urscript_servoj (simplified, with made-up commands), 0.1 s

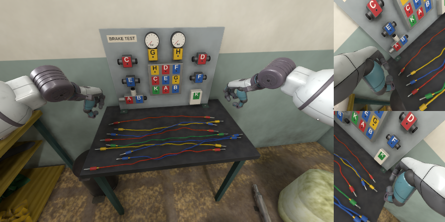R joints 100 65 -62 105 61 -61 23, 811 -365 161, 10 -8 -99, 96 27 8, 10, tips 24 37 133, 26 79 135, 8 54 93. L joints 101 64 -65 116 50 -70 44, 768 301 163, 10 8 -99, -99 13 -9, 10, tips 24 -36 133, 26 -80 135, 9 -54 93. Torso joints 315. Base. Head -3 38. Camera 255 -4 557, 79 -3 -62, -4 -100 0
right: servoj([1.7385, 1.1334, -1.0748, 1.8243, 1.0606, -1.0670, 0.3968])
right: rq_move(234)
right: set_thumb([0.024, 0.037, 0.133])
right: set_index([0.026, 0.079, 0.135])
right: set_middle([0.008, 0.054, 0.093])
left: servoj([1.7711, 1.1127, -1.1401, 2.0174, 0.8718, -1.2152, 0.7694])
left: rq_move(233)
left: set_thumb([0.024, -0.036, 0.133])
left: set_index([0.026, -0.080, 0.135])
left: set_middle([0.009, -0.054, 0.093])
set_torso([0.315])
set_base([0.000, 0.000, 0.0000])
set_head([-0.0436, 0.6648])

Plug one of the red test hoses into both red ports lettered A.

right: servoj([1.7307, 1.0274, -1.1185, 1.7927, 0.8275, -1.1878, 0.6057])
right: rq_move(235)
left: servoj([1.7785, 1.0130, -1.2087, 1.9379, 0.7174, -1.3449, 0.9051])
left: set_middle([0.008, -0.053, 0.092])
set_torso([0.314])
